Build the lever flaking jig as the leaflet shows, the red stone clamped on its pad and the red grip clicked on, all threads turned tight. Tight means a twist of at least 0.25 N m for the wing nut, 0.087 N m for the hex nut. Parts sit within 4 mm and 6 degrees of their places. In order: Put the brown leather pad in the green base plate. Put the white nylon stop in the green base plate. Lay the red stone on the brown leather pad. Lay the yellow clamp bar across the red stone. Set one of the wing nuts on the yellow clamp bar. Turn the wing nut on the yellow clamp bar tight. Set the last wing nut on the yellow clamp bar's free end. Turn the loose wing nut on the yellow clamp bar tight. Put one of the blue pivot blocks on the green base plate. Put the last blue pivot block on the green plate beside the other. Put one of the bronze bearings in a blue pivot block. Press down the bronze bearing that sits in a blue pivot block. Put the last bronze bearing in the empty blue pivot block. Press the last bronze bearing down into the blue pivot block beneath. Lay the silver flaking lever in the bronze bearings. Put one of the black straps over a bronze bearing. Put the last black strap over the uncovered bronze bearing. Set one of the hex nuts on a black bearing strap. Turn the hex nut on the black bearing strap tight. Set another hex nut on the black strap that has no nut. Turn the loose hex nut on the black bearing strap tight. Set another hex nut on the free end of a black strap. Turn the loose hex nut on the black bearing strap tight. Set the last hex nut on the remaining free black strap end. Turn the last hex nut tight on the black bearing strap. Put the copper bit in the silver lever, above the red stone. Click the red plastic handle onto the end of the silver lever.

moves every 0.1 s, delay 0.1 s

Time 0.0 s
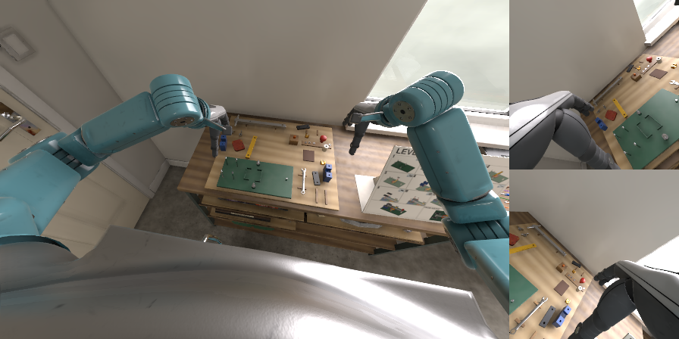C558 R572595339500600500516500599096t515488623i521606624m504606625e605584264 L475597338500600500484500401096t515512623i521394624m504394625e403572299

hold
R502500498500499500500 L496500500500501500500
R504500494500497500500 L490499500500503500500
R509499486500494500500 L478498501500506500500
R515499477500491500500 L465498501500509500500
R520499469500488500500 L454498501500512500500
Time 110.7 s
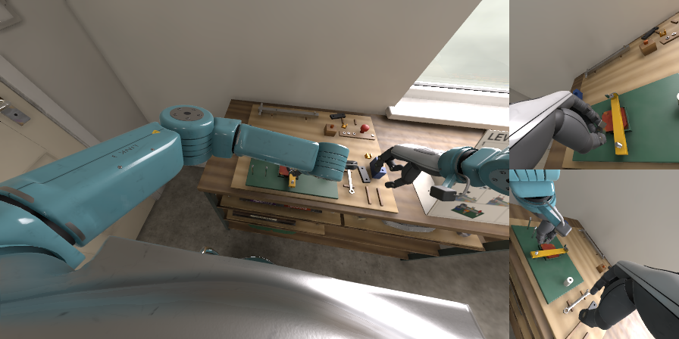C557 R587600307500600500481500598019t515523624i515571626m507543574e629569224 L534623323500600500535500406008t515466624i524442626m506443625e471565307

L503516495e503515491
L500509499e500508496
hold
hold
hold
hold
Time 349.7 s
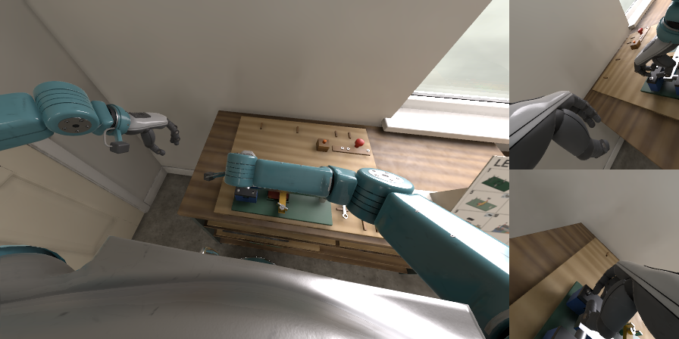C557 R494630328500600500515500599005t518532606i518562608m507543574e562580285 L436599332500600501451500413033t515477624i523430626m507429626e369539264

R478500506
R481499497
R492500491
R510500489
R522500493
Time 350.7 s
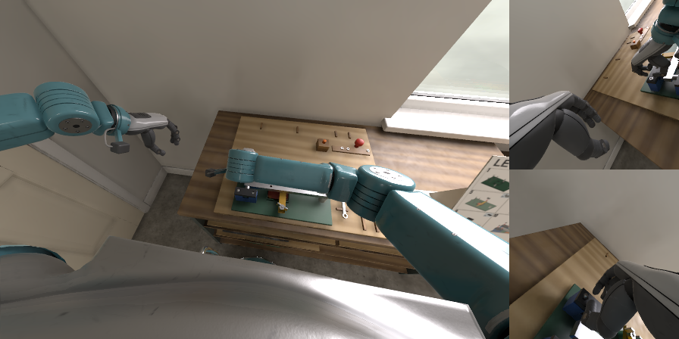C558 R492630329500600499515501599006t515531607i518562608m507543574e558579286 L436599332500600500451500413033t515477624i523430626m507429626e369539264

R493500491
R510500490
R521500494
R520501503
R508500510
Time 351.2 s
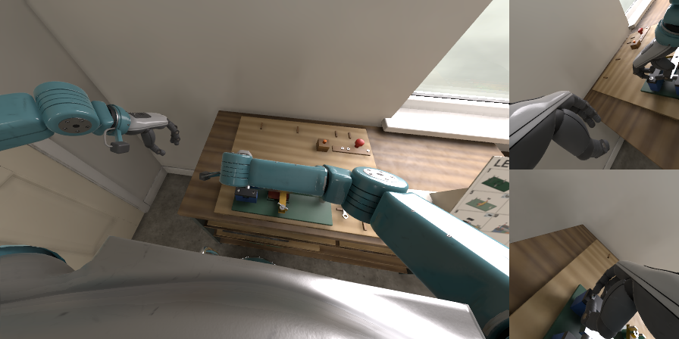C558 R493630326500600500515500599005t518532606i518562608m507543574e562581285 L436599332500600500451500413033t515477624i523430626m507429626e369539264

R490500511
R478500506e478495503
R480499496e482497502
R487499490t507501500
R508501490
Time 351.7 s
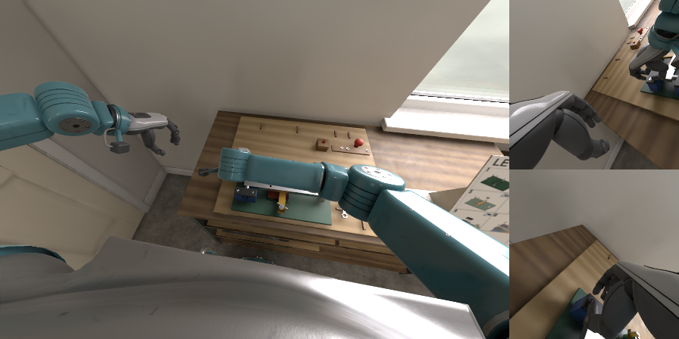C557 R488630328500600499515501599005t517532606i518562608m507543574e556580286 L436599332500600500451500413033t515477624i523430626m507429626e369539264

R522500493t501500500
R519500499t499500500
R507500504t499500500
hold
hold
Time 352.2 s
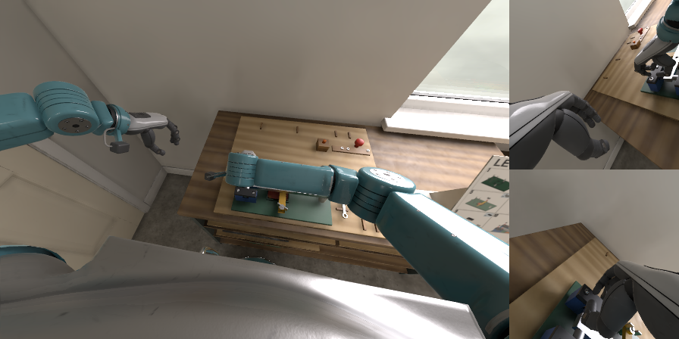C558 R494630327500600500515500599005t518533606i518562608m507543574e562580285 L436599332500600500451500413033t515477624i523430626m507429626e369539264

hold
hold
hold
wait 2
R500500500500498500500
R499500501500495500500
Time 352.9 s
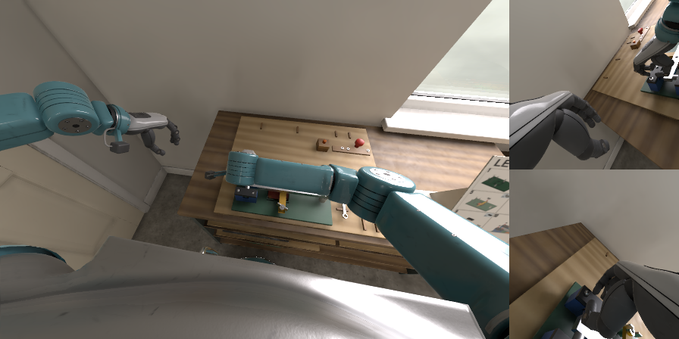C558 R494630327500600500515500599005t518533606i518562608m507543574e562580285 L436599332500600500451500413033t515477624i523430626m507429626e369539264

R498501501500490500500
R497501501501486500500
R496501502501483500500e512493504
R496501502500481500500e512491504
R496501502500482500500
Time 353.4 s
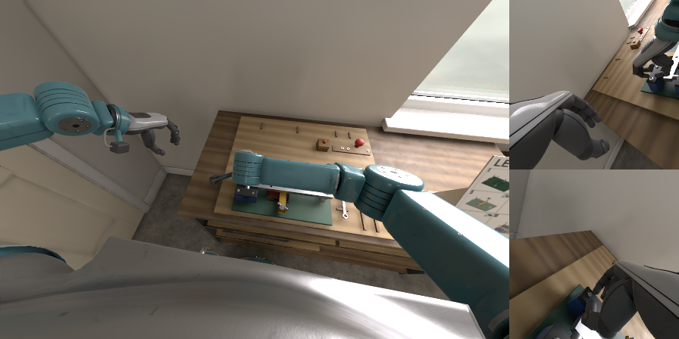C558 R493630328500600501495500600005t518533606i518562608m507543574e566579286 L436599332500600500451500413033t515477624i523430626m507429626e369539264

R496500501500484500500
R497500501500488500500
R498500501500492501500
hold
hold
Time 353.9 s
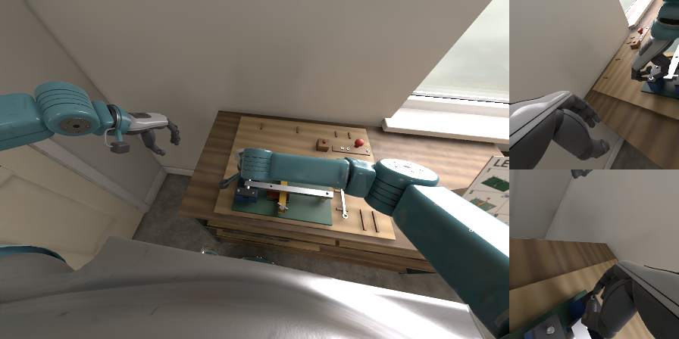C558 R491631328500600501469499595005t518533606i518562608m507543574e570576287 L436599332500600500451500413033t515477624i523430626m507429626e369539264

hold
Rt500504500i500495500
hold
Rt500504500i501495500
Rt500498500i501495500
Ri500499500
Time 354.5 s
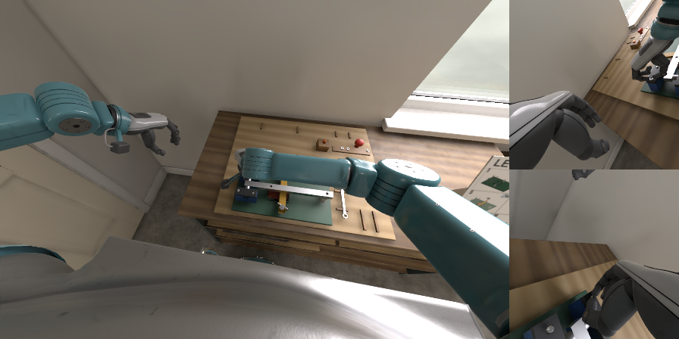C558 R491630328500600501469499595000t518535607i518557608m507543574e570576287 L436599332500600500451500413033t515477624i523430626m507429626e369539264

Rt500501498i500497498m500500499
Rt501504498i501496497
Ri501496498m500500498
R500500499500501500500
Rt500503499i500495498m500500498
R500501499500501500500t500504498i501494497
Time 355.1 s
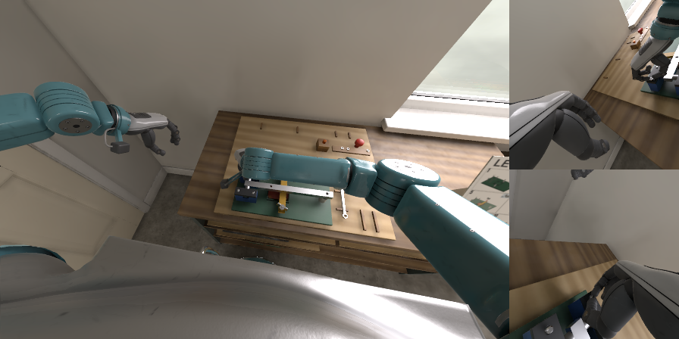C558 R491630328500600501470499595000t518535606i519556608m507543572e570576287 L436599332500600500451500413033t515477624i523430626m507429626e369539264

R500501499500502500500t500505498
Rt501506498i502493496m500500499
Ri501492496
R500501500500501500500t501507497
Ri501491495m500500499
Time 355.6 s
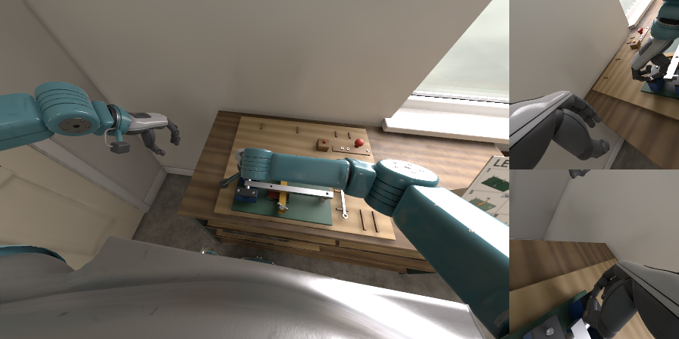C558 R491630328500600501472499596000t517536606i519556608m507543570e570577287 L436599332500600500451500413033t515477624i523430626m507429626e369539264

R500501500500501499500
R500501500500502499500t501508496i502490494
hold
R500501500500501500500t501510495i502489493
hold
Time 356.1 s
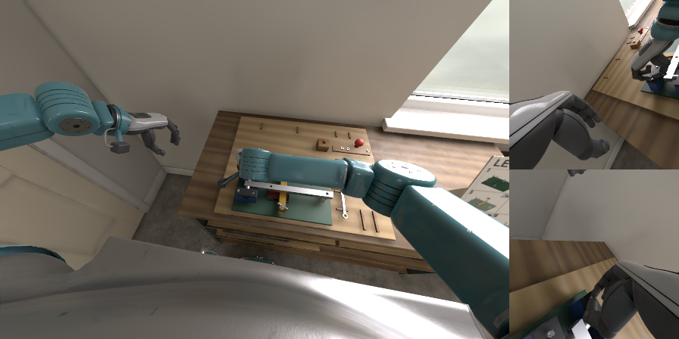C558 R491630328500600501475500597000t517536606i519556608m507543570e569577287 L436599332500600500451500413033t515477624i523430626m507429626e369539264

R500501499500501500500
Rt502511494i500488492m500501499
R499501499
Rt502512493i500487491m500500499
hold
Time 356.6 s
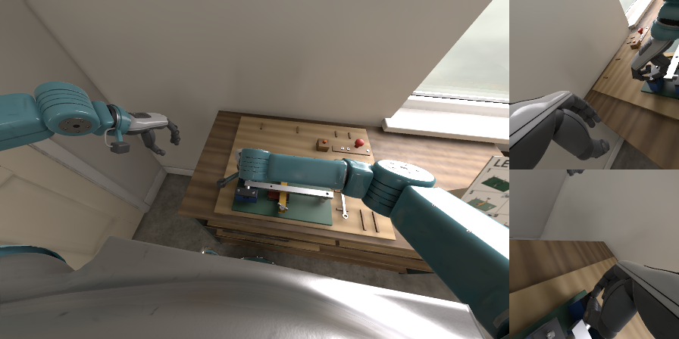C558 R491630328500600501475500597000t517535606i519556608m507544569e569577287 L436599332500600500451500413033t515477624i523430626m507429626e369539264

R500501500500501500500t503514492i503486491m500500499
hold
R500501499500502500500
R500501499500503500500t503515491i503485490
R500501499500504500500
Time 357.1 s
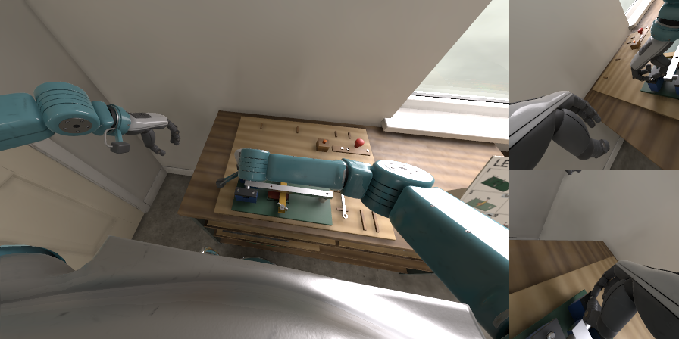C558 R491630328500600501478499597000t517535606i519556608m507544568e568577287 L436599332500600500451500413033t515477624i523430626m507429626e369539264

R500501499500505500500t503516490i503484489m500500499
R501501499500506500500
R501501499500508500500t504517490i504483488
R500501499499509500500
R500501499499510500500t504518489i504482487m500500499e492501500
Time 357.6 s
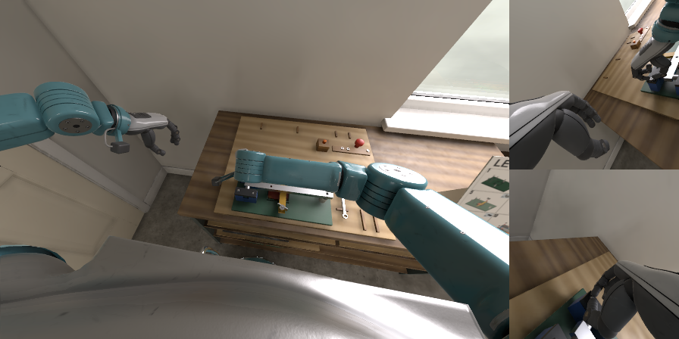C558 R491630328500600500490500600000t517536606i519556608m507544567e565579286 L436599332500600500451500413033t515477624i523430626m507429626e369539264

R500501499500511500500
R501501499500512500500t504519488
R501501499500511500500t505520487i505481486
R500501499500508500500
R500501499500506500500
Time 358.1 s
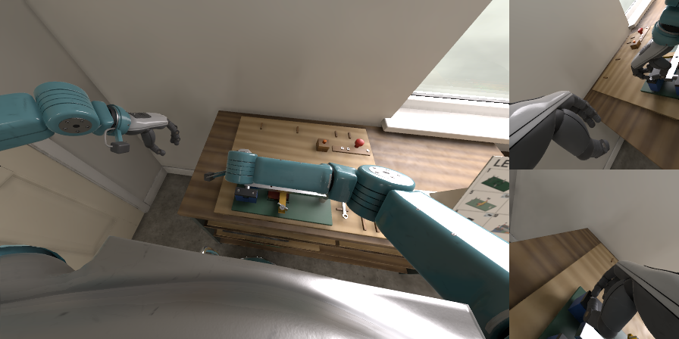C558 R491630328500600500508500600000t517536606i519556608m507544566e561580285 L436599332500600500451500413033t515477624i523430626m507429626e369539264

R500501499500505500500t505521486i505480485m500500499
R500501499500505499500
R500501499500505500500t505522485i505479484
R500501499500504500500
Rt505523484i505478483m500501499
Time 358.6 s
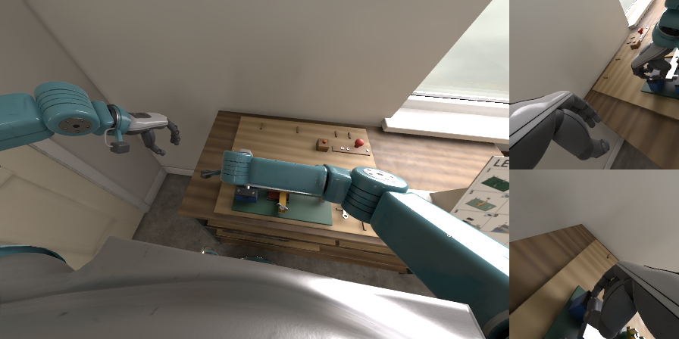C558 R491630328500600500516500599000t517536606i519556608m507544565e559580285 L436599332500600500451500413033t515477624i523430626m507429626e369539264

hold
Rt505524483i505477482
hold
Rt506525482i506476480
hold
R500501500500501500500
R500502499500506500500t506526480i506475479m500500499
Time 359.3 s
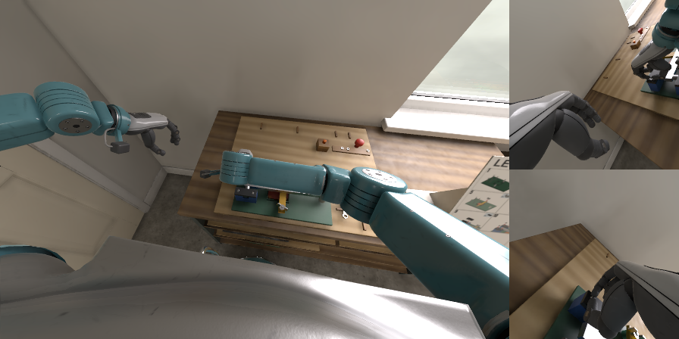C558 R491630328500600500517500599000t517536606i519556609m507545564e558581285 L436599332500600500451500413033t515477624i523430626m507429626e369539264

R500502499500511500500
R500502499499514500500
R500502499499515500500e486500499
R500502499500515500500
R500502499500514499500e486497500
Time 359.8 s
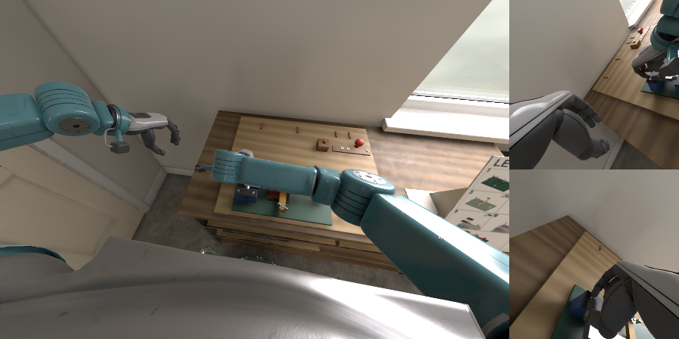C558 R491630328500600500537500593000t517536606i519556609m507545563e553581284 L436599332500600500451500413033t515477624i523430626m507429626e369539264

R500502499500509500500
hold
R500502499500501500500
hold
hold
R500502499499506500500
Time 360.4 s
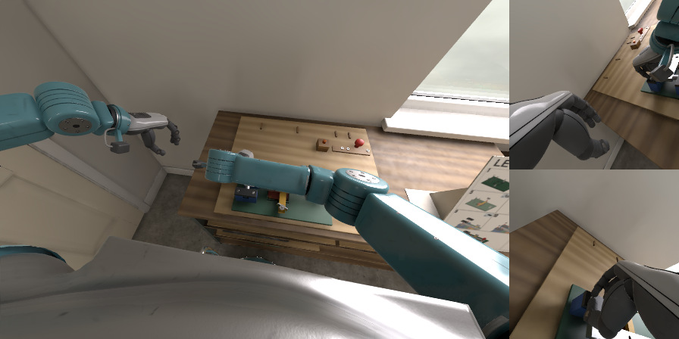C558 R491630328500600500546500589000t517536606i519556609m507545563e550580284 L436599332500600500451500413033t515477624i523430626m507429626e369539264

R500502499499512499500e487496501
R500502499500515499500e485492502
R500502499500515500500
R500502499500515500500
R500502499500514500500e485496499
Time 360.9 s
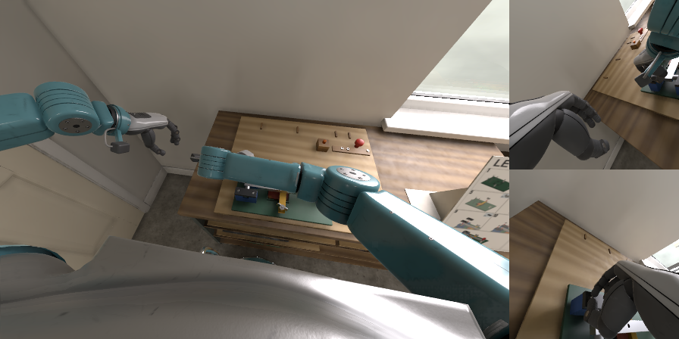C557 R491630328500600500566500576000t516536606i519556609m507545563e543579284 L436599332500600500451500413033t515477624i523430626m507429626e369539264

R500502499500510500500
hold
hold
R500501500t505521486i504479485
R500500500t502508496i501492496
Rt500499500i500501500
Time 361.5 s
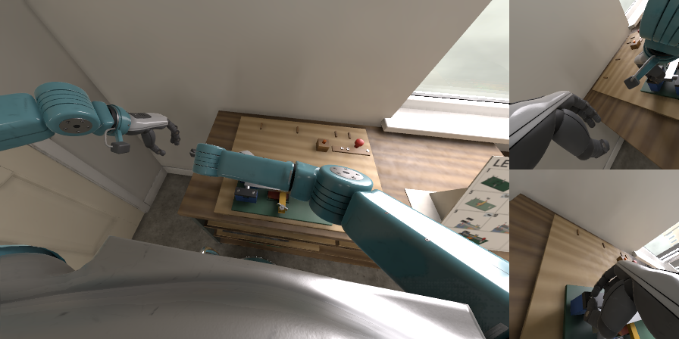C558 R491630328500600500572500570000t516536607i519556609m507545563e541577284 L436599332500600500451500413033t515477624i523430626m507429626e369539264

Rt500498500
Rt500498500i500503500
Rt500497500i500503500
Rt500496500i499506500m500500502
Rt501498500i499504499m500499505
Rm500500506
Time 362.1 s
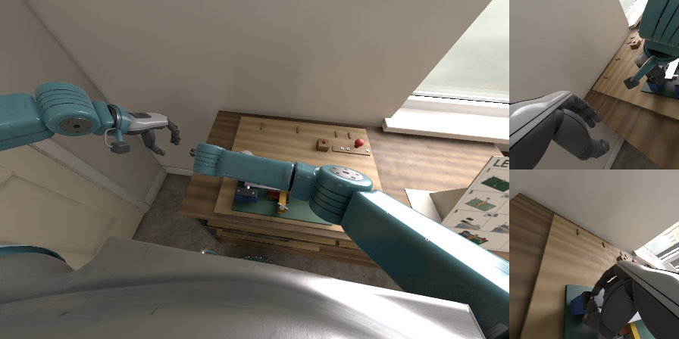C558 R491630327500600500572500570006t516532606i518561609m507545564e541577284 L436599332500600500451500413033t515477624i523430626m507429626e369539264

Rm499500506
Rm499500505
R500497500i500499500m500499504
R500493500i500499500m500499503e502494505
R502488500m500500502e505489509
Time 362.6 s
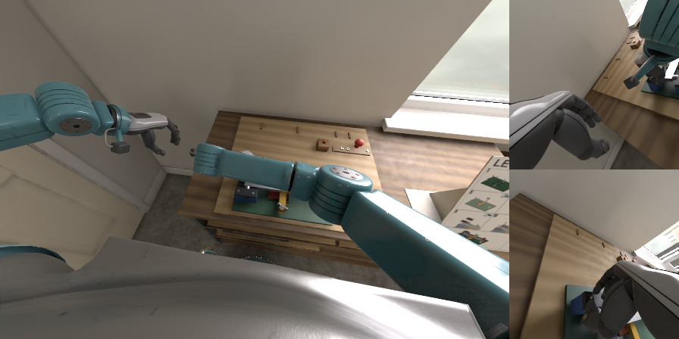C558 R491629327500600500572500570006t517532606i518562608m506544573e541576285 L436599332500600500451500413033t515477624i523430626m507429626e369539264

R505482500e508486511
R506480500e509485510
R505484499e507487508
R504490499e505492505
hold
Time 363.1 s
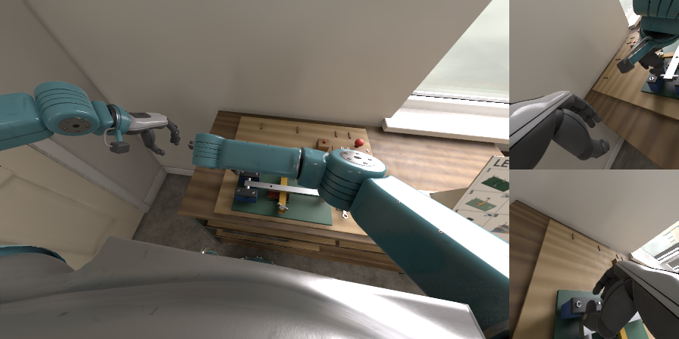C558 R493621327500600500572500569006t517532606i518562608m506544574e545570289 L436599332500600500451500413033t515477624i523430626m507429626e369539264

hold
hold
R506500502t500501500
R514500505500499500500
R527501510500498500500
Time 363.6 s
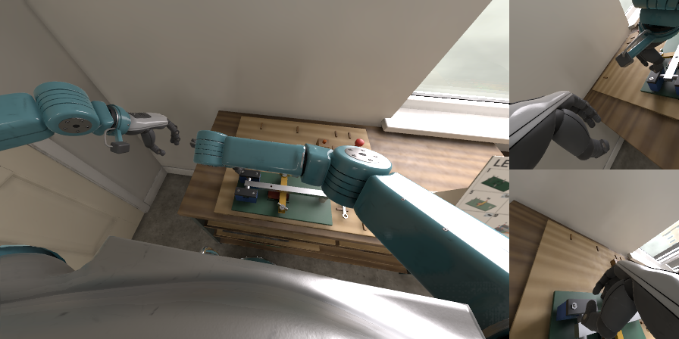C558 R496620328500600500572500570005t517532606i518562608m506544574e548570290 L436599332500600500451500413033t515477624i523430626m507429626e369539264

R538501514500498500500
R547501517500497500500
R552501519500497500500e548494502
R554501519500497500500e548492499
R554501519500497500500e546492496
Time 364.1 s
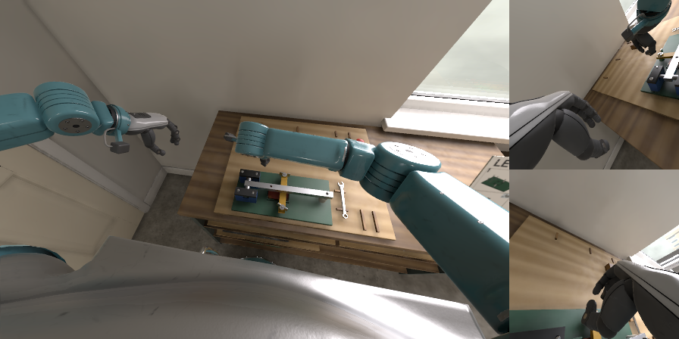C558 R520621337500600500568500573005t517533606i518562608m506544574e571568291 L436599332500600500451500413033t515477624i523430626m507429626e369539264

R553501519500497500500e543493493
R553501519500497500500e541492491
R553501519500497500500e538492489
R553501519500497500500e535492488
R553501519500497500500e532492487
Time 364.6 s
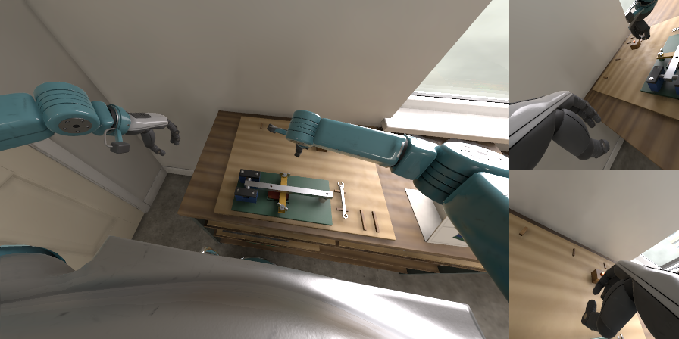C558 R548622347500600500564500577005t517533606i518562608m506544574e592564286 L436599332500600500451500413033t515477624i523430626m507429626e369539264

R554501519500497500500e529492487
R554501519500497500500e525492487
R553501519500497500500e522493488
R553500519501497500500e518494489
R553501519501497500500e515495490
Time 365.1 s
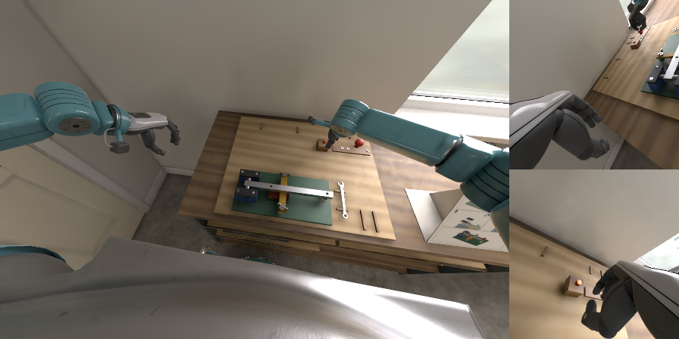C558 R577622357500600499559500581005t517533606i518562608m506544574e605560279 L436599332500600500451500413033t515477624i523430626m507429626e369539264

R551502518e511495493
R547506516500498500500
R535515512500498499500
R520524507
R507524503
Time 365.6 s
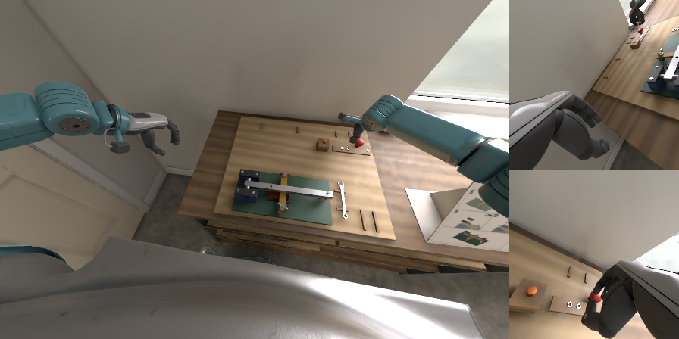C558 R597628365501600499556500583005t517533606i518562608m506544574e607561277 L436599332500600500451500413033t515477624i523430626m507429626e369539264

R502519501
R500510500
hold
hold
hold
hold
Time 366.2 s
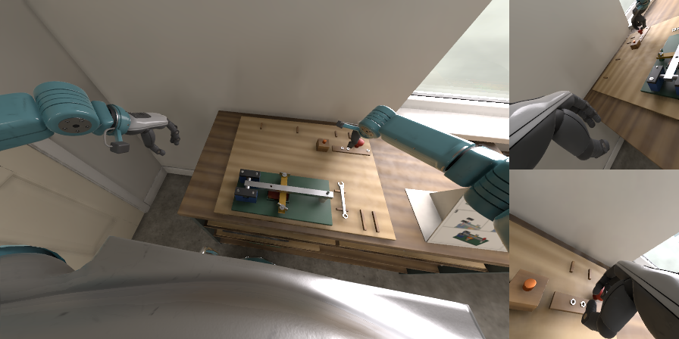C558 R598633365501600500556500583005t517533606i518562608m506544574e606563277 L436599332500600500451500413033t515477624i523430626m507429626e369539264

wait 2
R497506502500499501500
R495512504500498501500
R493520505500497500500
R492523505501496500500
R495522503
R498515501
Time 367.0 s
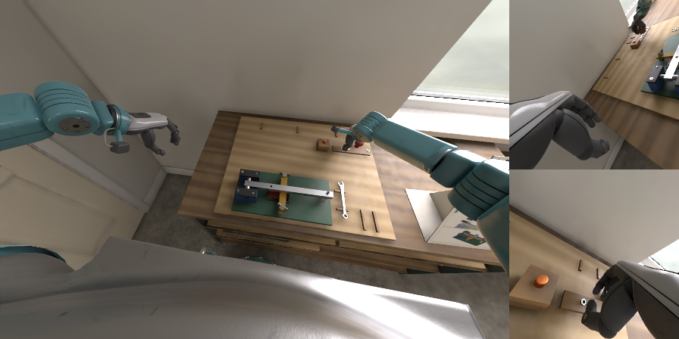C558 R595641367500600500553500585005t517533606i518562608m506544574e600568279 L436599332500600500451500413033t515477624i523430626m507429626e369539264

R499508500
R500503500
hold
hold
hold
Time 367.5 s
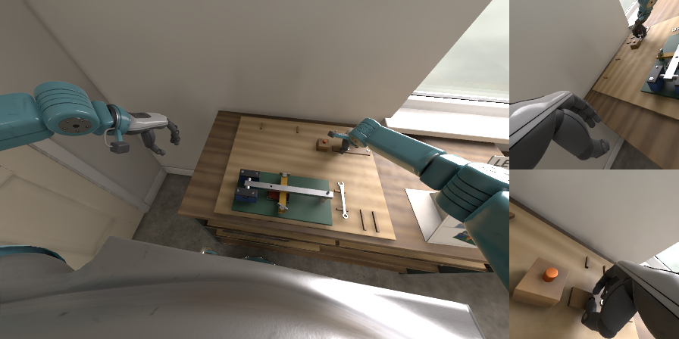C558 R595645367500600501552500585005t517533606i518562608m506544574e599569279 L436599332500600500451500413033t515477624i523430626m507429626e369539264

R500501500
R501503500
R501505500
R500504500
R500500500
Rt501500500
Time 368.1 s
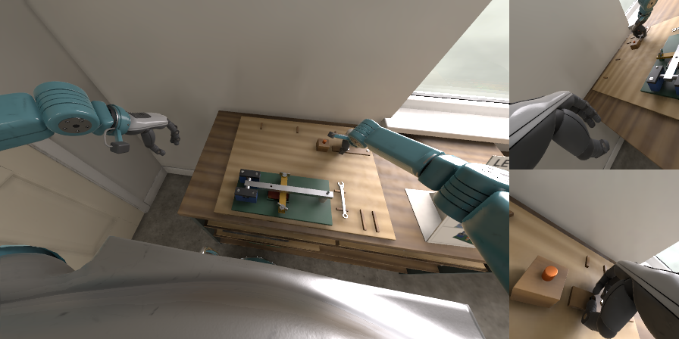C557 R595645367500600501552500585005t517533606i518561608m506544574e599570280 L436599332500600500451500413033t515477624i523430626m507429626e369539264

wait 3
Ri500499500
hold
Rt500505500i501495500
hold
Ri501495500
R499501500t500498500i499500500
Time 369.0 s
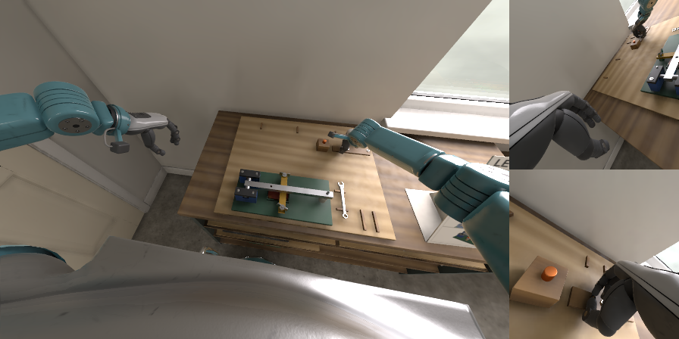C558 R595645367500600501552500585000t518536607i519558608m506544574e599570280 L436599332500600500451500413033t515477624i523430626m507429626e369539264

Rt500500498i500498498m500500499
Rt500501498i500497498m500500497
Rt500503499
Rm500500497
Rt500503499i500497499m500500497
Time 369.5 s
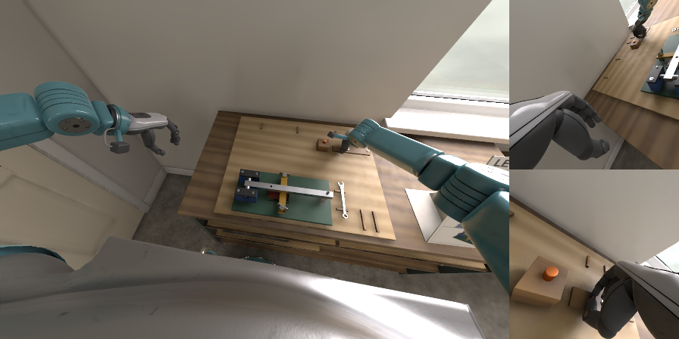C558 R595645367500600501552500585000t518535606i519557607m506544571e598570280 L436599332500600500451500413033t515477624i523430626m507429626e369539264

R500501500i501496499m500500497
Rt501504498i501495498m500500497
Rt501505498m500500497
hold
Rt500506497i501494497m500500497
hold
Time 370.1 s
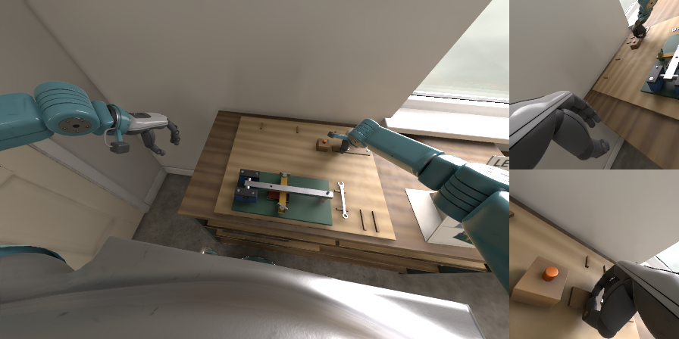C558 R595645367500600501552500585000t518536606i519557607m506544565e598570280 L436599332500600500451500413033t515477624i523430626m507429626e369539264

R500500500
Rm500501498
hold
R500499500
R500497500
R500492500
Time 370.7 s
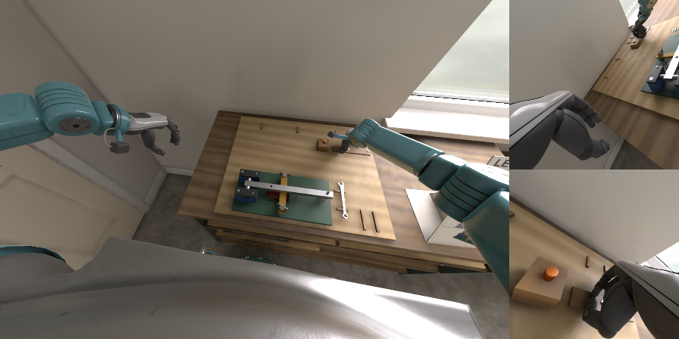C558 R595645367500600500552500585000t518536606i519556608m506545563e599570279 L436599332500600500451500413033t515477624i523430626m507429626e369539264

R500486500
R501476500
R499466500
R496457498499499500500
R488455494499497500500
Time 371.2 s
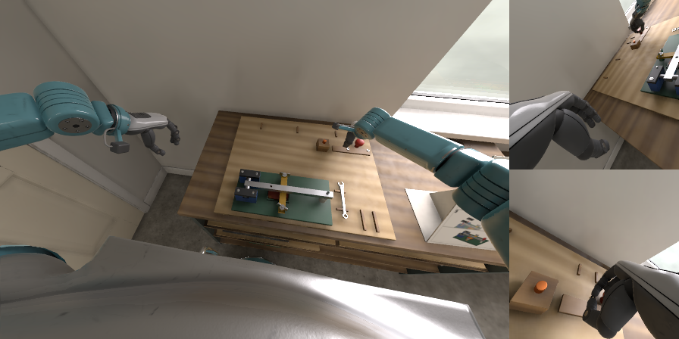C558 R594633367500600501552500585000t518536606i519556608m506545563e603566278 L436599332500600500451500413033t515477624i523430626m507429626e369539264

R472468485500495500500e514485494
R458485477500493501500e509493495
R451496474500491501500e504500497
R450500474499491500500
R450501474499491500500
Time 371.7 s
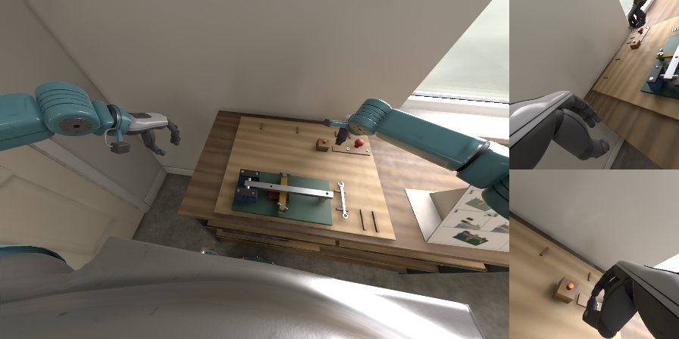C558 R576622357500600501542499591000t518536606i519556608m506545563e609560276 L436599332500600500451500413033t515477624i523430626m507429626e369539264

R450500474500491500500
R450500473500491500500
R450500473499491500500e488505508
R450500474499491501500e485504510
R450500474500491501500e482506511
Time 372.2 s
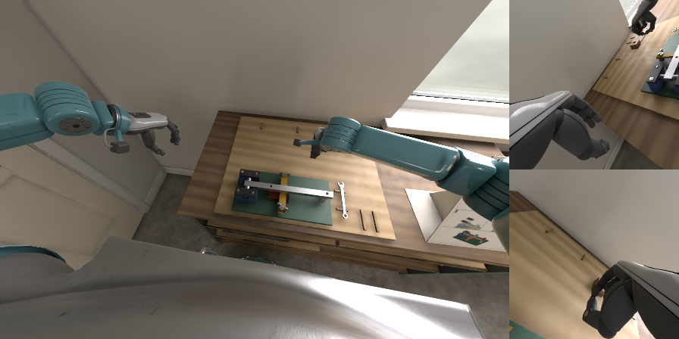C558 R547621342500600500525500597000t518536606i519556608m506545563e604564279 L436599332500600500451500413033t515477624i523430626m507429626e369539264

R450500474500491500500e479508512
R450500474499491500500e475508512
R450499474499491500500e473508512
R450500473500491500500e470508512
R450501473500491500500e468509511
